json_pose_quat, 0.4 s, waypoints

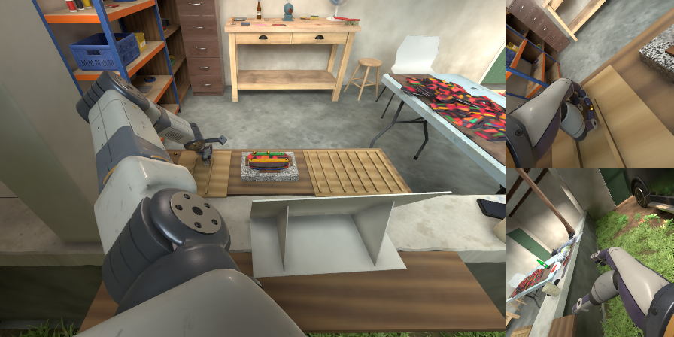R 496 -313 282, 69 66 -30, 69 -72 -1, 96, tips 15 -12 123, 21 106 124, 4 106 125, -13 107 122, -28 104 102. L 266 819 4, 0 0 -100, -49 -87 0, 0, tips 17 -35 106, 20 -57 108, 6 -43 68, -10 -40 61, -21 -40 55. Base. Head 62 41. Camera 89 74 618, 35 67 -66, 89 -46 0
{"right": {"position": [0.496, -0.313, 0.282], "rotation": [0.225, -0.748, -0.298, -0.549], "gripper": 0.096, "thumb": [0.015, -0.012, 0.123], "index": [0.021, 0.106, 0.124], "middle": [0.004, 0.106, 0.125], "ring": [-0.013, 0.107, 0.122], "little": [-0.028, 0.104, 0.102]}, "left": {"position": [0.266, 0.819, 0.004], "rotation": [0.000, 0.967, -0.254, 0.000], "gripper": 0.000, "thumb": [0.017, -0.035, 0.106], "index": [0.020, -0.057, 0.108], "middle": [0.006, -0.043, 0.068], "ring": [-0.010, -0.040, 0.061], "little": [-0.021, -0.040, 0.055]}, "base": [0.000, 0.000, 0.000], "head": [1.090, 0.722]}

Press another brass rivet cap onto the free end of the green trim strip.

{"left": {"position": [0.267, 0.818, 0.012], "gripper": 0.001, "thumb": [0.020, -0.051, 0.096], "index": [0.022, -0.040, 0.097], "middle": [0.006, -0.043, 0.064], "ring": [-0.010, -0.041, 0.058], "little": [-0.021, -0.040, 0.052]}}
